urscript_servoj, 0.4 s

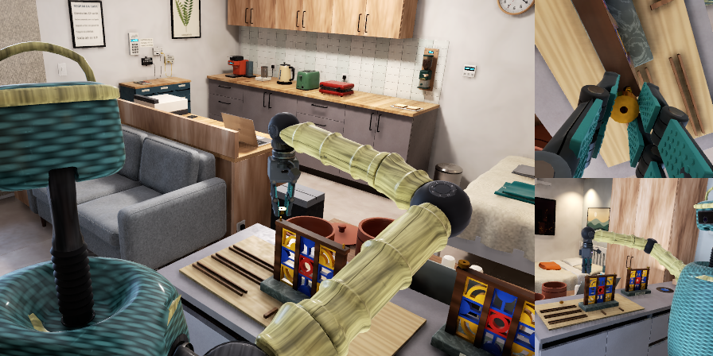R joints 115 43 79 95 109 97 -144, 762 -205 276, -1 -2 -100, -26 96 -1, 21. Torso joints 691. Base. Camera -429 -320 821, 93 12 -36, 15 -99 4
servoj([2.0148, 0.7505, 1.3858, 1.6585, 1.8979, 1.6858, -2.5138])
rq_move(208)
set_torso([0.691])
set_base([0.000, 0.000, 0.0000])

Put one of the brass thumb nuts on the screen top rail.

servoj([2.0147, 0.7600, 1.3843, 1.6789, 1.8988, 1.6815, -2.5033])
rq_move(255)
